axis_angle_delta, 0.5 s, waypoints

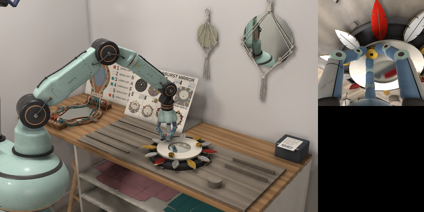R 513 -253 66, -1 -1 -100, 31 -95 0, 20, tips 0 -18 146, 18 7 147, -15 5 146. Base. Camera -850 -1347 950, 71 59 -38, 64 -77 -2

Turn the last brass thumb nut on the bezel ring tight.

position: 0.1 0.0 0.0; rotation: 0.03 -0.05 -1.00 6.2; gripper: 0.5; thumb: 0.1 1.3 -0.6; index: -2.3 -0.3 -1.0; middle: 1.4 -0.9 -0.8
base: 0.0 0.0 0.0
